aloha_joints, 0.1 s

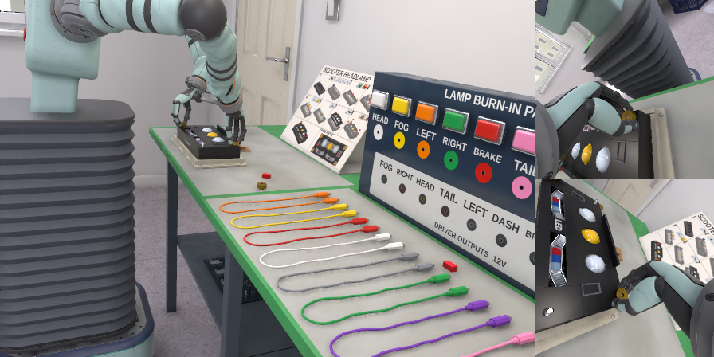R joints 77 72 -97 121 52 -35 59, 440 -178 66, -1 0 -100, 75 66 -1, 17, tips 12 25 104, 18 53 105, 3 55 105. L joints 109 37 -130 101 -28 49 43, 349 76 67, -2 -4 -100, 84 55 -4, 15, tips 13 -24 104, 18 -51 105, 3 -54 105. Torso joints 245. Base. Camera 15 -1381 381, 39 87 -31, 92 -39 7
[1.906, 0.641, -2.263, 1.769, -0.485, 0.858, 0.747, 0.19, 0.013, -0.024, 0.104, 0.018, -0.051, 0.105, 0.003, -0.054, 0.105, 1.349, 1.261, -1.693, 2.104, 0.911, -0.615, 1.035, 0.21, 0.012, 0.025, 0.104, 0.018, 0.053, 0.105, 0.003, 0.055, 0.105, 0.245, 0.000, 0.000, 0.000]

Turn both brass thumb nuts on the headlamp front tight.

[1.923, 0.541, -2.252, 1.679, -0.631, 1.069, 0.545, 0.01, 0.012, -0.040, 0.098, 0.017, -0.041, 0.101, 0.003, -0.048, 0.103, 1.248, 1.239, -1.573, 2.167, 0.816, -0.897, 1.423, 0.02, 0.013, 0.041, 0.099, 0.017, 0.041, 0.101, 0.004, 0.050, 0.103, 0.245, 0.000, 0.000, 0.000]
